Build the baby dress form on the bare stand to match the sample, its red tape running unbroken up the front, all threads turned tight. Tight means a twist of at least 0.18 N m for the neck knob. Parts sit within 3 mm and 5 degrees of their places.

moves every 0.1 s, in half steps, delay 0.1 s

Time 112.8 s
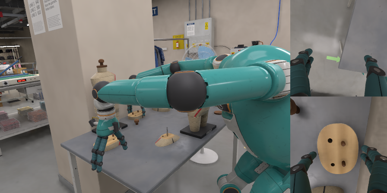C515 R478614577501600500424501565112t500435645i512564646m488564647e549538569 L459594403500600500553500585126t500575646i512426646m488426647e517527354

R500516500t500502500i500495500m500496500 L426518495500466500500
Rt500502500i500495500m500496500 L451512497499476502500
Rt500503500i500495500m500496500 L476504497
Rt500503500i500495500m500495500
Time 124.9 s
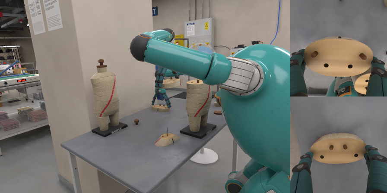C515 R524611607500600500579500439126t500425646i512574647m488574647e592541580 L529547497499600500569500573126t500585639i512416641m488416641e497501430

L623462519
L617480518500504498500
L607494517
R500502500 L582510512i500517507m500512505
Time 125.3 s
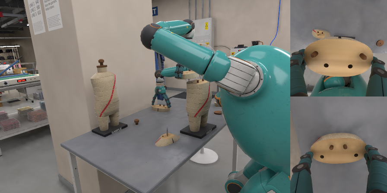C515 R524611607500600500579500439126t500425646i512574647m488574647e593541580 L554539501500600500570500571126t500585639i512416641m488416641e507492444

L547522508
L519522504
hold
hold
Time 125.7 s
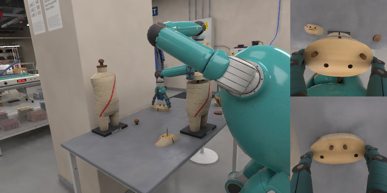C515 R524611607500600500579500439126t500425646i512574647m488574647e593541580 L567543503500600500570500571126t500585639i512416641m488416640e512491451

hold
L500500500500502502500
L498504500
L498510500502500502500
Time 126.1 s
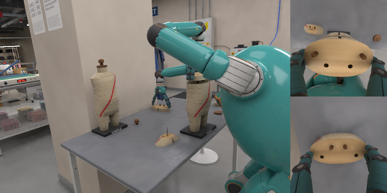C515 R524611607500600500579500439126t500425646i512574647m488574647e593541580 L567543503500600501571500571126t500585639i512416641m488416640e512491451

L498516500
L500520500
L500520500
hold
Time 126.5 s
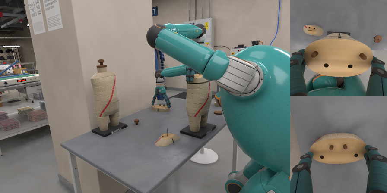C515 R524611607500600500579500439126t500425646i512574647m488574647e593541580 L566546503499600502571500571126t500585639i512416641m488416640e512492451

L500504500
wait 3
Rt500498499i500501499m500501499
Rt500491494i500509495m500509495
Rt500482488i500519489m500519489 Lt500483507i500518507
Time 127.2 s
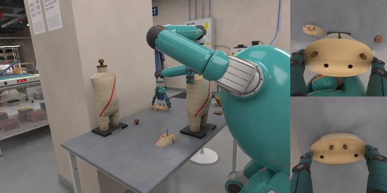C515 R524611607500600500579500439126t500424645i512575647m488575646e593541580 L566547503499600501571500571126t500585639i512416641m488416640e512493452

Rt500477482i500524484m500524484
Rt500481485i500520486m500520486
hold
Ri500506495
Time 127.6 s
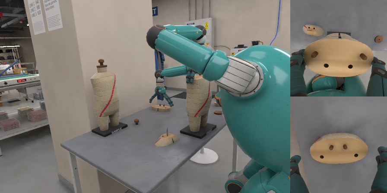C515 R524611607500600500579500439126t500401628i512599632m488599631e593541580 L566548503499600501571500571126t500585639i512417641m488417640e512493452

Rt500498498
Rm500501499
R500504500t500505505i500494504m500494504 L500502500t500491504i500509504m500506503
R500510502t500505505 L500500500t500500501i500500501m500500501
R500518502t500505504i500494503m500494503 Lt500501499i500499499m500498499
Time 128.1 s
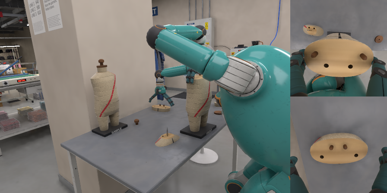C515 R524611607500600500579500439126t500399626i512601630m488600630e593541580 L566547503499600501571500571126t500585639i512416641m488417640e512493452

R500522500t500507506i500495503m500495503 Lt500502498i500498498m500498498
R500524500500498498500t500507505i500495503m500495503 Lt500503497i500497497m500497497
R500522500i500495504m500495504 L500498500
R500518500500500500500t500506504i500495503 L500488500t500502499i500497498
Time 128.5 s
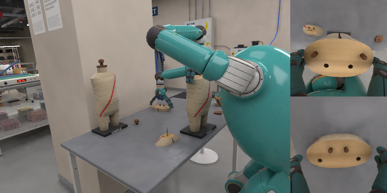C515 R524616607500600500580500440126t500407634i512593634m488593634e591544579 L566548503499600501571500571126t500588637i512414639m488414639e511493452

R500512500i500496503m500494504 L498470498500498500500m500498499
R500508502t500503503i500493505m500493505 L480448486500486500500t500501500i500498499
R500504500t500498499i500495504m500498502 L452430468500466500500e486460439
Rt500502501i500498501m500496502 L423426451500448500500t500501499m500499499
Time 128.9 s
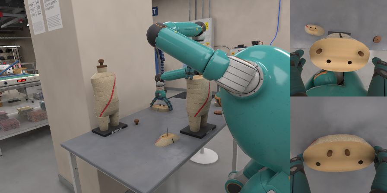C515 R524618607500600500580500440126t500411636i512589638m488589637e591545579 L565541502499600501568500574126t500590636i512411637m488411637e511490449

Rt500509505i500495502m500491504 L406432439500436500500
Rt500516508i500491504m500487506 L399442434498432498500
Rt500516508i500490505m500487506 L397448432498430498500
Rt500516508i500490505m500486507 L395450430498428498500
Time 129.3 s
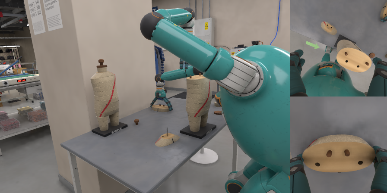C515 R524618607501600500580499440126t500411637i512587639m488588638e591545579 L546527490499600501530499595126t500591635i512410636m488410636e505484428

L393450431500428500500e494494400
R502492498500502500500 L393452431500430500500e501494407
R503474494500504500500 L395452430498430500500
R507444479500510500500 L399452434498432500500
